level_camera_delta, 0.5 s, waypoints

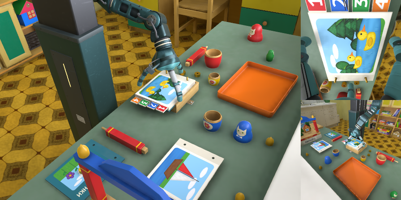R 17 616 846, 0 100 0, -40 0 92, 148, tips 0 -104 139, 89 51 141, -89 51 141. Base. Camera 670, -5 63 78, 100 7 0

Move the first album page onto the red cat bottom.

R501503500500500500500t500506505i493496506m507496506 B500500500
